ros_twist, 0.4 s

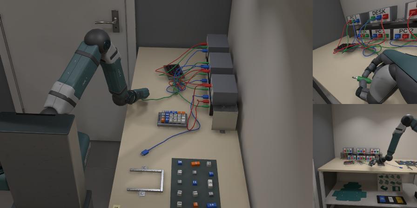R 613 -247 41, 75 22 -62, 28 -96 1, 1, tips 18 34 107, 19 54 109, 7 45 62. Base. Camera -987 -426 1184, 80 5 -60, 6 -100 0

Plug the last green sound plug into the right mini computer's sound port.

twist: {linear: {x: -0.027, y: -0.115, z: 0.107}, angular: {x: 0.54, y: -0.11, z: -0.51}}
gripper: {position: 0.000}
thumb: {thumb_x: 0.000, thumb_y: 0.000, thumb_z: 0.000}
index: {index_x: 0.000, index_y: 0.000, index_z: 0.000}
middle: {middle_x: 0.000, middle_y: 0.000, middle_z: 0.000}
cmd_vel: {linear: {x: 0.000, y: 0.000}, angular: {z: 0.000}}
